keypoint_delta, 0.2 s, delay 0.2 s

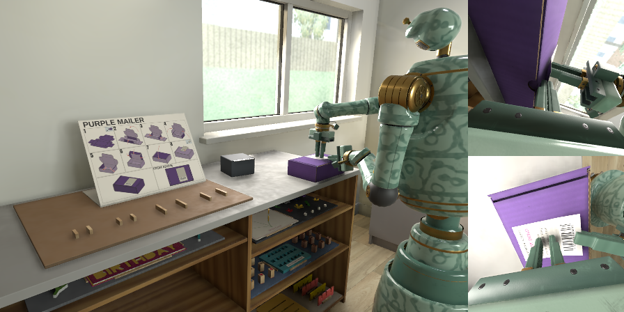R 413 350 1486, -2 100 2, 66 3 -75, 14. L 454 353 1436, -35 22 91, -9 -98 20, 0. Base. Camera 440, 0 23 97, 100 -1 0

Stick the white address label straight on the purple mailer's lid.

R501510500503499497497499504 L502491497499479504501515498 B500500500
